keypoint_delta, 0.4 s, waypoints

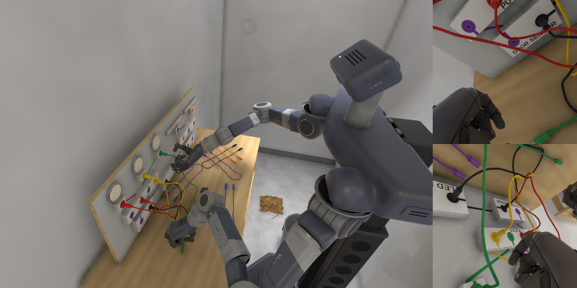R -174 624 747, -99 -4 12, -11 71 -70, 30, tips 16 16 107, 16 78 108, 7 44 74, -10 41 64, -22 40 58. L -111 800 471, 1 99 -14, 100 -1 2, 11, tips 18 -28 106, 17 -65 108, 6 -44 74, -10 -40 66, -21 -39 59. Base. Camera 878, 1 59 80, 100 -2 0

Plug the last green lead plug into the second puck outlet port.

R571500467497508484501483496t500511498i501492498m500500499r500500501l501499502 L500524505499500500499500500t499500501i500500500m500500500r500500501l500500500 B500500500
